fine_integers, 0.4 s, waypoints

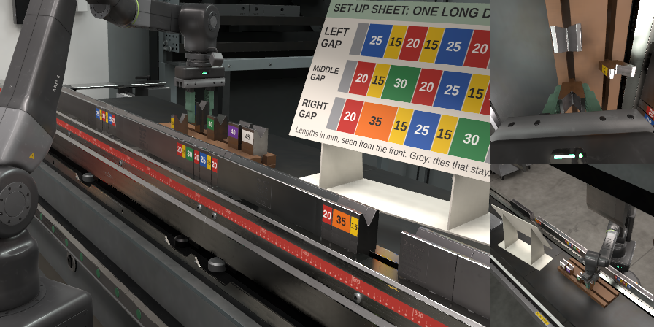R 627 -45 66, 0 0 -100, -90 44 0, 36. Base. Camera -598 -863 339, 84 47 -25, 50 -87 3
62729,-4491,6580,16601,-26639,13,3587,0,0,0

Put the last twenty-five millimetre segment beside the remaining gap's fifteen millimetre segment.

62697,-4531,12985,16603,-26638,13,2553,2,-2,0
